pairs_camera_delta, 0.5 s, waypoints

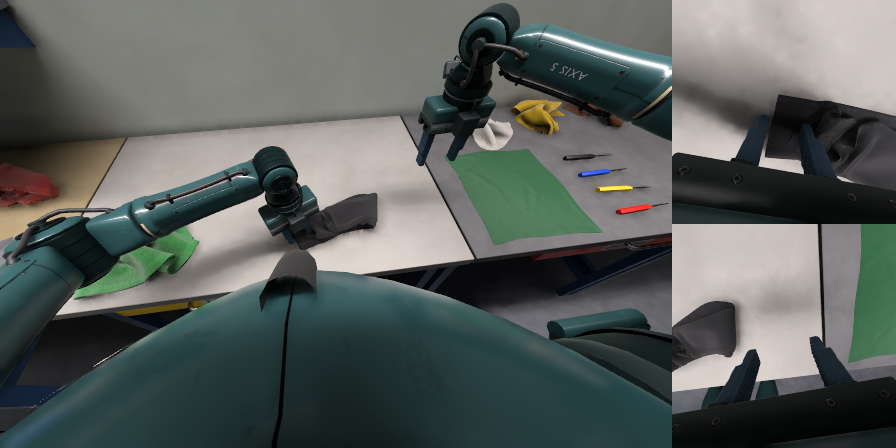R 212 -143 506, 0 57 82, 98 -18 12, 60. L -89 23 573, 5 54 84, 84 -48 25, 37. Base. Head -8 55. Camera 1297, 0 -57 -82

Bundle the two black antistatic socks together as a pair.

R: position x=+0 y=+0 z=+0 | L: position x=+0 y=+1 z=+3 rotation rx=-0.1 ry=+0.2 rz=-0.1 grip=-19 | base forward=+0 left=+0 turn_left=+0.0
